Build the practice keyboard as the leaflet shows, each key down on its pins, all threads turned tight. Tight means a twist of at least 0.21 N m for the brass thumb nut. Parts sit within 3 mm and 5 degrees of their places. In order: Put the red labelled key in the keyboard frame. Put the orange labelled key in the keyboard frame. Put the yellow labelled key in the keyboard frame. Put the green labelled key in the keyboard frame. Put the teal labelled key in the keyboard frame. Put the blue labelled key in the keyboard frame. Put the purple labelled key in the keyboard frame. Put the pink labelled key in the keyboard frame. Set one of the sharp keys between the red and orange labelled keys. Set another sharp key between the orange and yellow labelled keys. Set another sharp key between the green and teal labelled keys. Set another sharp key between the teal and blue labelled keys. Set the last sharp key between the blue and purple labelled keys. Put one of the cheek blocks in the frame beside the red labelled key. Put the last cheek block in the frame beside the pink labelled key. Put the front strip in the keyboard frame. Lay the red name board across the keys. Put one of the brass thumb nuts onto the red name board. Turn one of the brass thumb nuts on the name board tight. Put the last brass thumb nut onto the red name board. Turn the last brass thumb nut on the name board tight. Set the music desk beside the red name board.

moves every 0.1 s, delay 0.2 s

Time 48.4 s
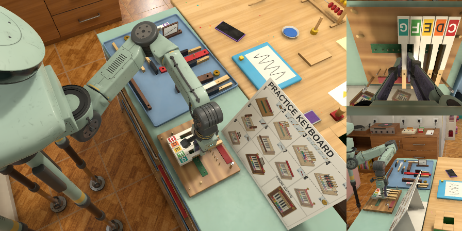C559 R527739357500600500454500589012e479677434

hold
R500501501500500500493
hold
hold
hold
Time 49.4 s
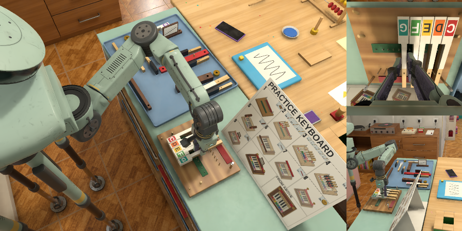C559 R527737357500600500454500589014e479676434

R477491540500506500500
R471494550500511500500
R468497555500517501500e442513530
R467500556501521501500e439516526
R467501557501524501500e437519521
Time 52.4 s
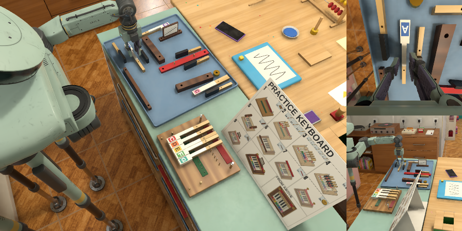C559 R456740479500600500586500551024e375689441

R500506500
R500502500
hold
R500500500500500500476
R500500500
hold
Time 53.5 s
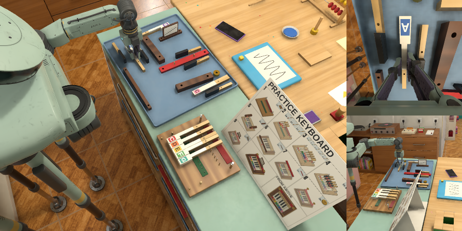C559 R456744478500600500586500551012e375692441

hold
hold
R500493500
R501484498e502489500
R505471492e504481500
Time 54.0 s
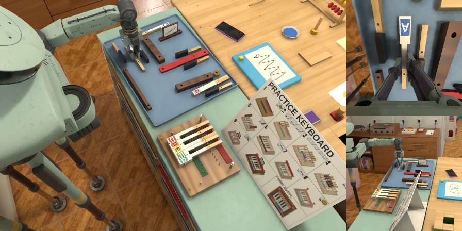C559 R456744478500600500586500551011e375692441

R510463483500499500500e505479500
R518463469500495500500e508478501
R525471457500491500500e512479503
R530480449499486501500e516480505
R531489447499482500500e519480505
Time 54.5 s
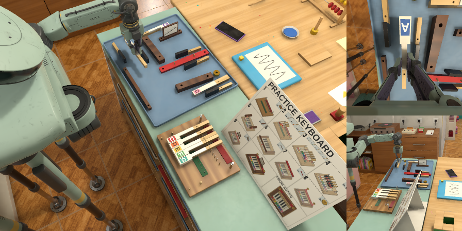C559 R461729471500600500584499554011e377683441

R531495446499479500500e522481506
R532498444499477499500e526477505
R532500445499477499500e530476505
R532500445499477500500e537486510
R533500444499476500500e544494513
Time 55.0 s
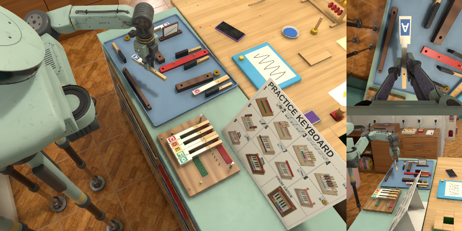C559 R478722442500600501561499579011e388671443

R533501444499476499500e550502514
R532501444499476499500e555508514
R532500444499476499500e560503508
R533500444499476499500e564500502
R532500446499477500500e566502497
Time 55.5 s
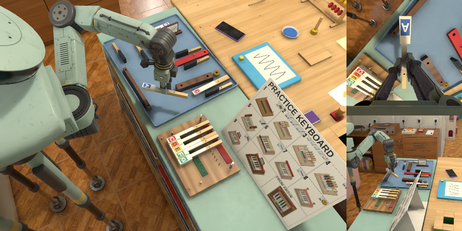C559 R495722412500600501521499598011e413667449

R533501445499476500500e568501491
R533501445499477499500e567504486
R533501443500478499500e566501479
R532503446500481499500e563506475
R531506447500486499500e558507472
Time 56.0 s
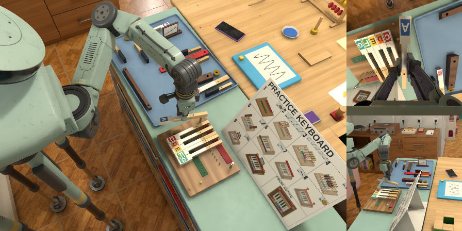C559 R513722381499600500477500597011e450667446

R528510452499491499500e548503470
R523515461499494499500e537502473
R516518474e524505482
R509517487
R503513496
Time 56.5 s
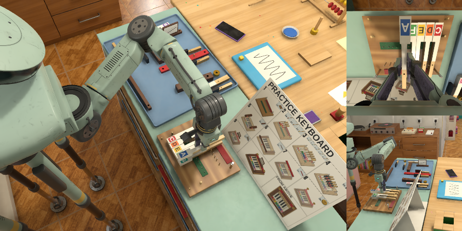C559 R528727354499600501454499589011e479669430

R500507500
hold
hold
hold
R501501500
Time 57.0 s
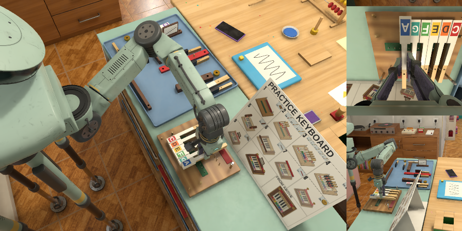C559 R530732351500600500454500589011e483671428

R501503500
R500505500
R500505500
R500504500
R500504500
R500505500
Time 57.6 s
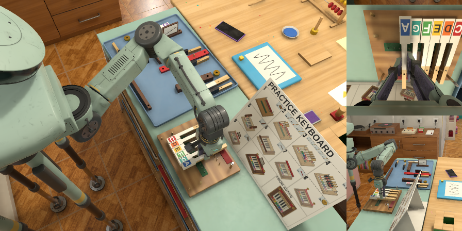C559 R530734351500600500454500589011e483672428

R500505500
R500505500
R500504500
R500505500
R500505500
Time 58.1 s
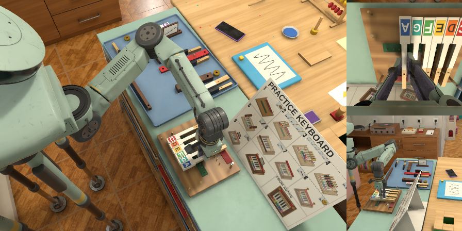C559 R530737351500600500454500589011e484673429

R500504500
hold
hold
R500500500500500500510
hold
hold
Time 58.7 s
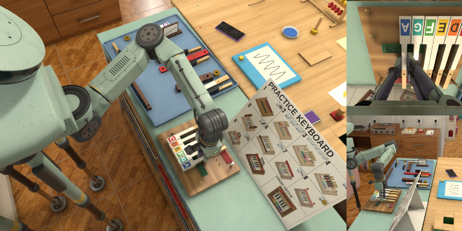C559 R530739351500600500454500589011e484675429

hold
hold
R499500501501500500493
hold
R500500501500500500500
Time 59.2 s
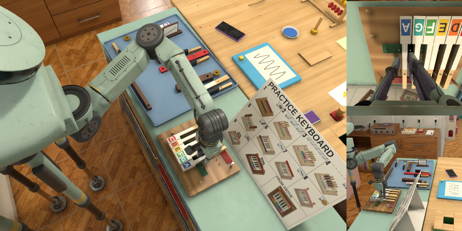C559 R530739351500600500454500589021e484675429

hold
R500500500
hold
hold
R500494500
R500487500500500500510e498491498
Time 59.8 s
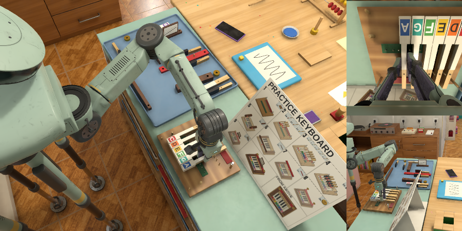C559 R530739351500600500454500589014e484674429

R499484502
R498485507
R494490520500498500500
R489496534500495500500
R485499547500490500500e460500529
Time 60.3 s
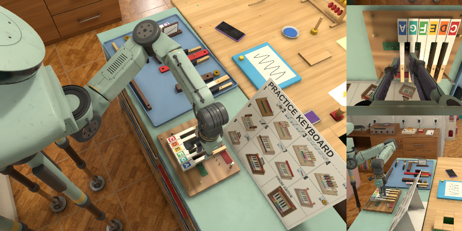C559 R529732353500600500454500589024e482671429

R483500555500484501500e452498529
R481500559500477501500e447498527
R481500559500470500500e445498523
R481500559501464500500e445496518
R481500559501461501500e448495512
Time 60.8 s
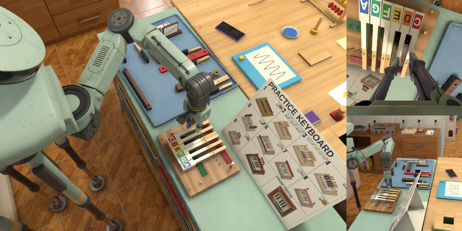C559 R520731381500600500429501571024e459671444

R481500560500459501500e448494508
R481500559500459501500e452494504
R481500559501459501500e457501503
R481500558501460500500e462512504
R481500559501459500500
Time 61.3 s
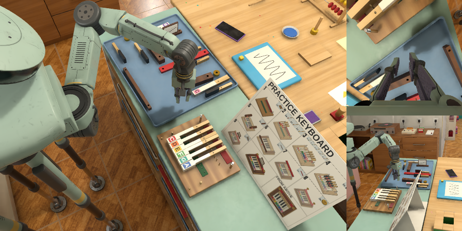C559 R510731414500600500400500503024e430669451

R481500560500459500500
R481500559500459500500
R481500560501459501500e478496495
R482500559501460501500e483492494
R482500559501459500500e487494495
